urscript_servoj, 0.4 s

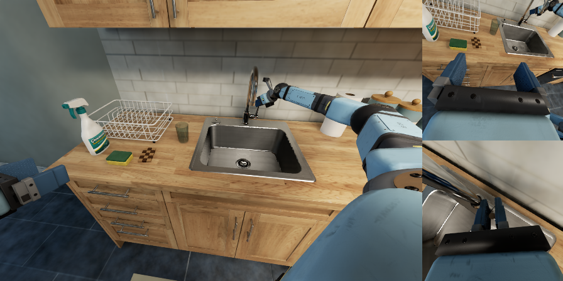R joints 62 74 -64 59 -80 37 -21, 679 -829 141, 77 -6 -64, -8 -100 1, 12. L joints 74 52 -77 128 43 -28 -134, 534 85 265, 53 -80 -26, -82 -57 9, 94. Torso joints 334. Camera 137 -53 511, 64 -50 -58, -61 -79 0
servoj([1.0786, 1.2939, -1.1108, 1.0280, -1.4049, 0.6429, -0.3640]) # right
rq_move(221) # right
servoj([1.3001, 0.9025, -1.3492, 2.2279, 0.7505, -0.4855, -2.3305]) # left
rq_move(0) # left
set_torso([0.334])

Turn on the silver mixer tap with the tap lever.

servoj([1.0213, 1.3659, -1.1457, 1.1707, -1.5311, 0.4248, -0.2635]) # right
rq_move(233) # right
